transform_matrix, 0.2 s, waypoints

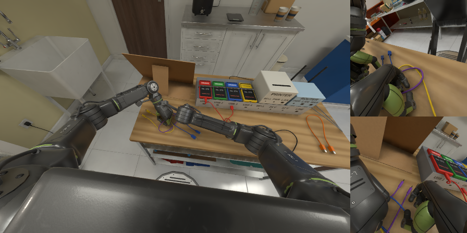R 470 13 25, 6 17 -98, 93 -37 -1, 9, tips 17 29 107, 18 64 108, 7 43 75, -10 40 66, -21 39 59. L 426 121 -5, -15 9 -98, 51 86 0, 2, tips 18 -33 105, 19 -57 107, 6 -43 74, -10 -40 66, -21 -39 60. Base. Head 7 57. Camera 92 9 603, 54 7 -84, 12 -99 0
right matrix: 0.362 0.930 0.059 0.470 0.914 -0.367 0.173 0.013 0.183 -0.009 -0.983 0.025; gripper: 0.009; thumb: 0.017 0.029 0.107; index: 0.018 0.064 0.108; middle: 0.007 0.043 0.075; ring: -0.010 0.040 0.066; little: -0.021 0.039 0.059
left matrix: -0.847 0.508 -0.154 0.426 0.501 0.861 0.086 0.121 0.177 -0.004 -0.984 -0.005; gripper: 0.002; thumb: 0.018 -0.033 0.105; index: 0.019 -0.057 0.107; middle: 0.006 -0.043 0.074; ring: -0.010 -0.040 0.066; little: -0.021 -0.039 0.060
base: 0.000 0.000 0.000
head: 0.122 0.991

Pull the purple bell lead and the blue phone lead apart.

right matrix: 0.363 0.930 0.059 0.470 0.914 -0.367 0.173 0.013 0.182 -0.009 -0.983 0.025; gripper: 0.010; index: 0.017 0.064 0.108; middle: 0.006 0.043 0.075
left matrix: -0.847 0.508 -0.157 0.426 0.500 0.861 0.090 0.122 0.181 -0.002 -0.983 -0.009; gripper: 0.003; thumb: 0.017 -0.031 0.106; index: 0.019 -0.053 0.108; middle: 0.006 -0.043 0.075; little: -0.021 -0.039 0.059
